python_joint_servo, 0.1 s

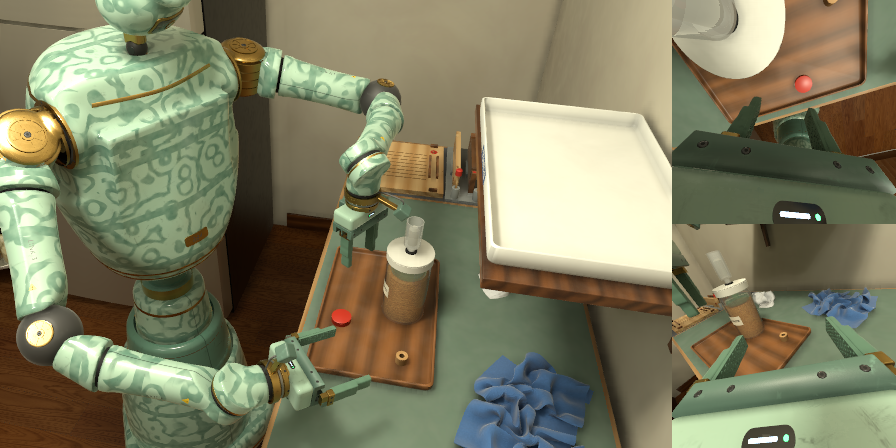R joints 50 28 -61 69 -45 40 -107, 581 -31 986, 36 93 -12, 93 -36 -2, 110. L joints 81 40 -81 106 117 -114 -80, 450 170 1021, 1 0 -100, -5 -100 0, 62. Torso joints 395. Base. Camera 959 -556 1761, -49 63 -60, 77 64 4
right.servo_j([0.866, 0.483, -1.073, 1.203, -0.793, 0.690, -1.869])
right.gripper.move(0.110)
left.servo_j([1.414, 0.694, -1.413, 1.852, 2.041, -1.983, -1.400])
left.gripper.move(0.062)
torso.move(0.395)
base.move(0.000, 0.000, 0.000)

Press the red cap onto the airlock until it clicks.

left.servo_j([1.300, 0.636, -1.430, 1.818, 1.880, -1.892, -1.378])
